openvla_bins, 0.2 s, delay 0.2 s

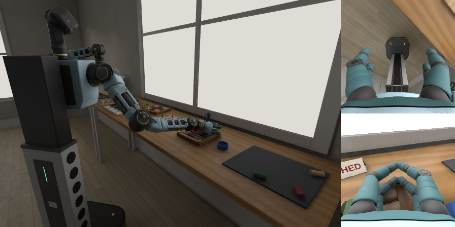R 304 98 1124, 88 17 45, 40 27 -88, 0, tips 19 -6 131, 19 6 131, -19 6 131, -19 -7 131. L -466 -206 1226, 0 96 29, 98 6 -20, 112, tips 19 66 131, 19 -66 131, -19 -66 131, -19 66 131. Base. Camera 1283, 0 -96 -29

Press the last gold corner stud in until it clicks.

128 125 127 128 129 128 0 128 128 128 128 128 128 128 128 128 128 127 128 129 128 128 128 128 128 255 128 128 128 128 128 128 128 128 128 128 128 128 128 128 128
